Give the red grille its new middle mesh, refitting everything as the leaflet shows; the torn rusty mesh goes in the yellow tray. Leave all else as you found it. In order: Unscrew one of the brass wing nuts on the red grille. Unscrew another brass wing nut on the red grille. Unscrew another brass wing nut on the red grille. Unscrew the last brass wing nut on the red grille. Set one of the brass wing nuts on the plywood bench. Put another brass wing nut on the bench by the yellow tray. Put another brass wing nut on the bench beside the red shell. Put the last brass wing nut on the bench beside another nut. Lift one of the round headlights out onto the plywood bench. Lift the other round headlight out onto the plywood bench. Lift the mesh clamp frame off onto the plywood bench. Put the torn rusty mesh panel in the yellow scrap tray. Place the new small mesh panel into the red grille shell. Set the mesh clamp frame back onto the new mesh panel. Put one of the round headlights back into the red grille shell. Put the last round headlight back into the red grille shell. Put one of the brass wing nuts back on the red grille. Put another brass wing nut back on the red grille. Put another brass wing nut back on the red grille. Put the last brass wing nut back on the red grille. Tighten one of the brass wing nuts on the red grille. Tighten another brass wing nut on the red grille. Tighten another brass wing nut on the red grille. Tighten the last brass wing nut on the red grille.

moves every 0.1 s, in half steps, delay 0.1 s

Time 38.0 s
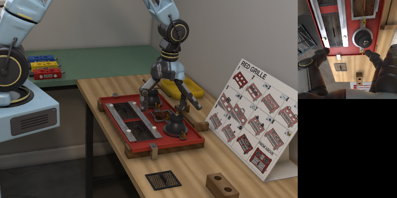C524 R518655577495600500598505518110t500432676i530623658m500566678r470623658e454495551

R505544464498526500500
R503540476498520500500
R502524488500510500500
R501508496
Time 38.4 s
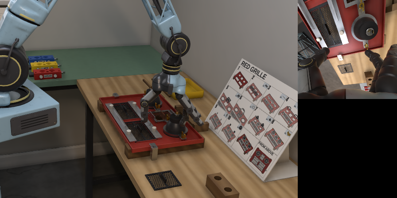C524 R520664571494600500600506501110t500432676i530623658m500566679r470623658e460498552

hold
hold
hold
hold
R493516493
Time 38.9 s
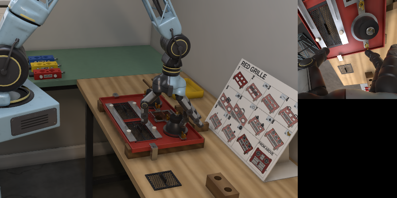C524 R520664570495600500600505501110t500432676i530623658m500566679r470623658e461499552

R488532487
R492536490
R498532498
R500526500
